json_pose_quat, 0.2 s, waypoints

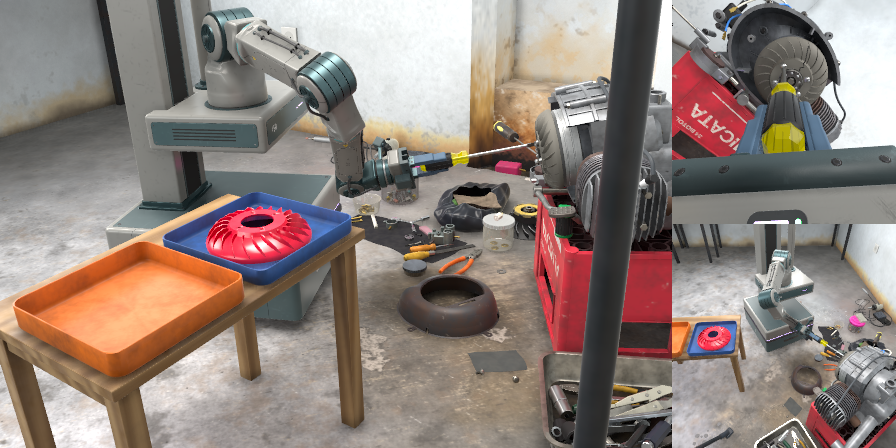R 557 -1 372, 97 13 18, -7 -58 81, 31. Base. Camera 746 -1589 952, -25 87 -42, 97 25 -6
{"arm": {"position": [0.557, -0.001, 0.372], "rotation": [0.309, 0.545, 0.336, 0.703], "gripper": 0.031}, "base": [0.000, 0.000, 0.000]}

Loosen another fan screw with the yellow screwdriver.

{"arm": {"position": [0.553, -0.001, 0.370], "rotation": [0.055, 0.622, 0.131, 0.770], "gripper": 0.021}}
